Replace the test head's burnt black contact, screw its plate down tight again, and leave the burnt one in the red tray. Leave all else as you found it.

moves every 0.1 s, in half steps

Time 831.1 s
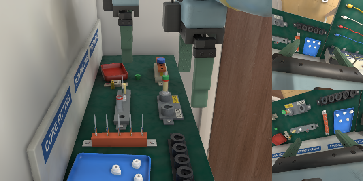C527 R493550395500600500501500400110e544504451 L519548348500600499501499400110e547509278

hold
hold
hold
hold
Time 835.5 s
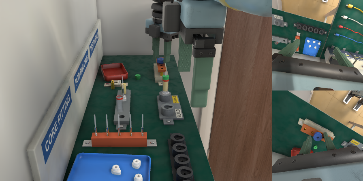C527 R519587476500600500566500425038e590520503 L519548348500600499501499400110e547509278

R500510500
hold
hold
R500500500500484498462
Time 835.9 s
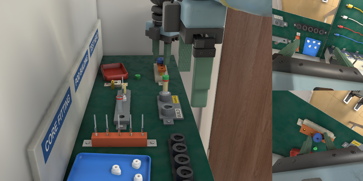C527 R519588476500600500566500425038e590521503 L519548348500600499501499400110e547509278

R500500500500462498500
R500498500500432500500
R500498500500406500500
R500498500498394500500
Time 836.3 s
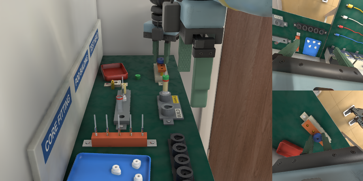C527 R519588476500600500593500463026e590521503 L519548348500600499501499400110e547509278

R500498500498392500500e500488504
R500498500500392500500
R500498500500392500504
R500498500500392500500
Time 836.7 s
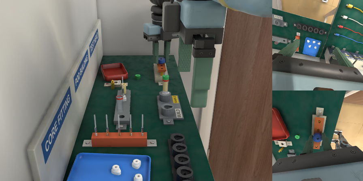C527 R519588476500600500591500541026e589519503 L519548348500600499501499400110e546509278

R500498500500392500500
R502498500500392500500
R502498500498392500500
R502498500498392500500
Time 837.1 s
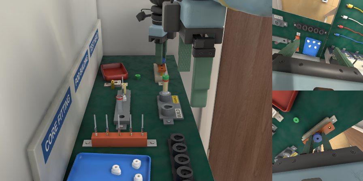C527 R519588476500600500533500594026e589519503 L518548348500600499501499400110e546509278

R500498500500392500500
R500498500500392500500e500490502
R500498500498392500500
R502498500498392500500
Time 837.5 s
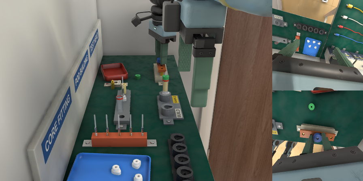C527 R519588476500600500455500589026e589517503 L519548348500600499501499400110e547509278

R502498500498392500500
R500498500500392500500
R500498500500392500500
R500498500500392500500
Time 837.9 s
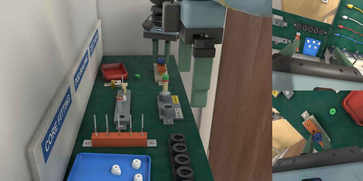C527 R519588476500600500404500529026e589517503 L519548348500600499501499400110e547509278

R500498502500392500500
R500498502500392500500e498490502
R500498502500392500500
R500498500500392500500
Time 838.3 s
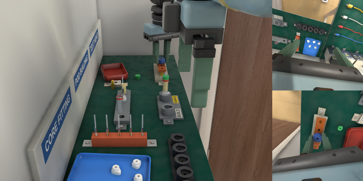C527 R519588476500600500413500451026e589516503 L519548348500600499501499400110e546509278

R500498500500392500500
R500498500500392500500
R500498500500392500500
R500498500500392500500
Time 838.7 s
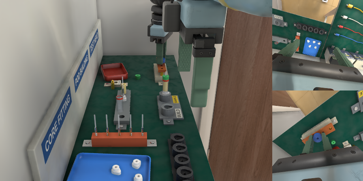C527 R519588476500600500475500403026e589516504 L519548348500600499501499400110e546509278

R500498500500400500500
R500498500500438500500
R500498500500478500500
R500498500500496500500
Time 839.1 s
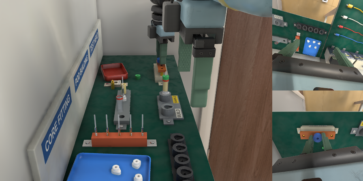C527 R519588476500600500523500403026e589516504 L519548348500600499501499400110e546509278

hold
R500498500500508500510
R500498500500546500500e498494500
R500498500500588500500
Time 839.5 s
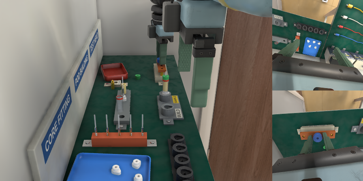C527 R519588476500600500509500400036e589515504 L519548348500600499501499400110e546509278

R502500500500606500500
R502502500500610498500
R500500500500612500500
R500500500500610500500
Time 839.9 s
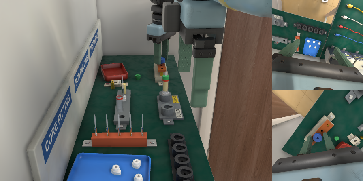C527 R519588476500600500434500425036e589516503 L519548348500600499501499400110e546509278

R500500500500610500500
R500500500500610500500e500498500
R500500500500610500500
R500498500500612500500
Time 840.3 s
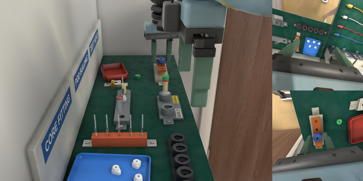C527 R519588476500600500400500498036e589516503 L519548348500600499501499400110e547509278

R502502500500612500500
R500500500500610500500
R500500500500610500500
R500500500500612500500
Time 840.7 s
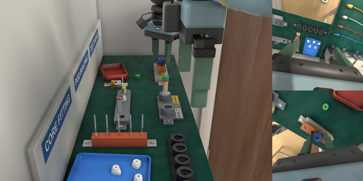C527 R520588476500600500431500572036e589517503 L519548348500600499501499400110e547509278

R500500500500610500500e500498500
R500500500500610500500
R498500500500612500500
R500500500500612500500
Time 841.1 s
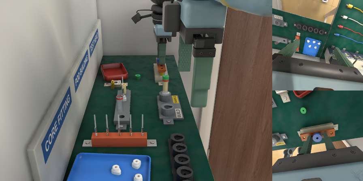C527 R519588476500600500507500600036e590518503 L519548348500600499501499400110e547509278

R500500500500610500500
R500500500500610500500
R500500500500610498500
R500500500500610498500e498498500
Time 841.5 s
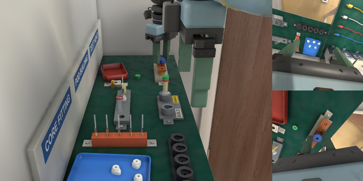C527 R519588476500600500578500563036e590519503 L519548348500600499501499400110e547509278

R500500500502610500500
R500500500502610500500
R500500498500612500500
R500500500500612500500
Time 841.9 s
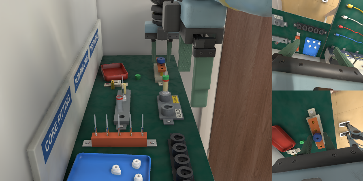C527 R519588476500600500599500485036e590520503 L519548348500600499501499400110e547509278

R500500500500610500500
R500500500500604500500
R500500500500564500500
R500500500500522500500
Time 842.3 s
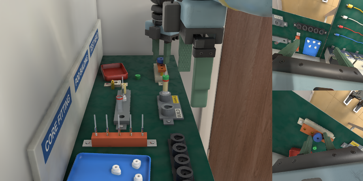C527 R519588476500600500567500426036e590521503 L519548348500600499501499400110e547509278

hold
hold
R500500500500454500487
R500500500500408500500e498490502
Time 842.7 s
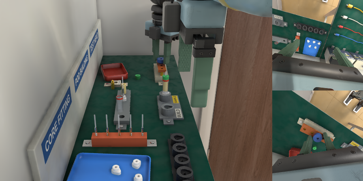C527 R519588476500600500575500434031e590521503 L519548348500600499501499400110e547509278

R500500500500392500500
R500500500500390500500
R500500500500388500500
R500500500500388500494
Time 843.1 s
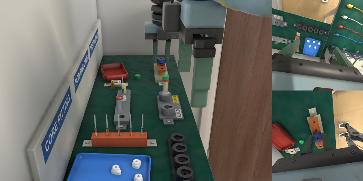C527 R519588476500600500600500509027e590519503 L519548348500600499501499400110e546509278

R500498500500388500500
R500498500500390500500
R500498500500390500500
R500498500500388500500e498490500
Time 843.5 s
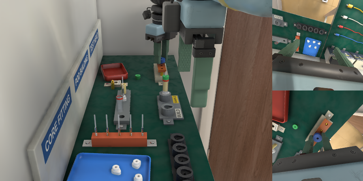C527 R519588476500600500560500580027e590519503 L519548348500600499501499400110e546509278

R500498500500388500500
R500498500500390500500
R500498500500390500500
R500498500500390500500
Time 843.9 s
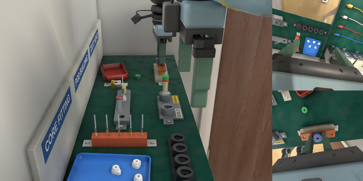C527 R519588476500600500482500598027e589518503 L519548348500600499501499400110e547509278

R500498500500390500500
R500498500500388500500
R500498500500388500500
R500498500500390500500e498490502
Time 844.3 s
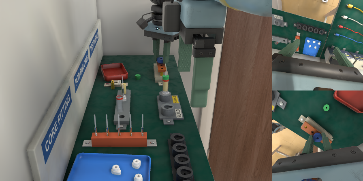C527 R519588476500600500415500553027e589517503 L519548348500600499501499400110e547509278

R500498500500390500500
R500498500500388500500
R500498500500388500500
R500498500500390500500
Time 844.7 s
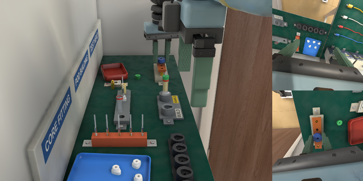C527 R519588476500600500404500473027e589516503 L519548348500600499501499400110e547509278

R500498500500388500500
R500498500500388500500
R500498500500390500500
R500498500500390500500
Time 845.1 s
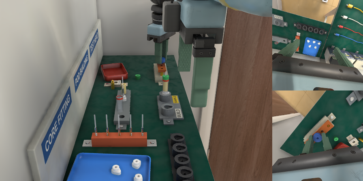C527 R519588476500600500455500411027e589516503 L519548348500600499501499400110e547509278

R500498500500390500500e498490500
R500498500500396500500
R500498500500434500500
hold
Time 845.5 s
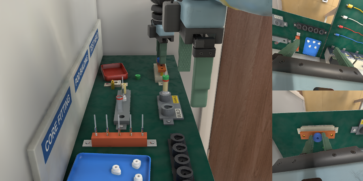C527 R519588476500600500522500402027e589515503 L519548348500600499501499400110e547509278

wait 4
R500496502
hold
hold
R500500500
hold
hold
hold
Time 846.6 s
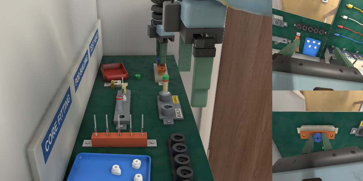C527 R519588476500600500523500403027e589515503 L519548348500600499501499400110e547509278

R500498500500546500510
R500496502500592500509
R500496502500608500500
R500500500500610500500
